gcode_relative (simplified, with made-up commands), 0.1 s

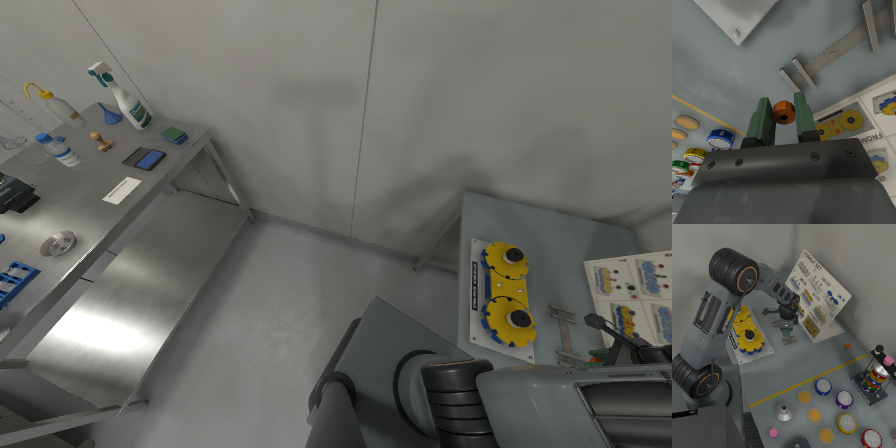R 339 -333 962, 0 0 -100, 97 -23 0, 26. Base. Camera -3 204 1600, 43 28 -86, 55 -84 0

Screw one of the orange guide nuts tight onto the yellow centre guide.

G91 G1 X8.9 Y21.0 Z2.6 A0.0 B-0.3 C5.2 S14.0
